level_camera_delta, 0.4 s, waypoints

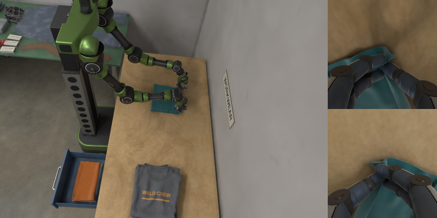R 294 1594 1100, 3 100 -2, -93 2 -37, 0, tips 0 -5 145, 12 -2 144, -12 7 146. L 314 1594 1328, 3 100 0, 85 -3 -53, 0, tips 0 9 146, 12 -4 146, -12 -3 147. Base. Camera 2432, 8 82 57, 99 -10 0

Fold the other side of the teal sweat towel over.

R458471504498500490500t500527483i500486491m500477488 L458470505497502490500t500470482i500521488m500522487 B500500500
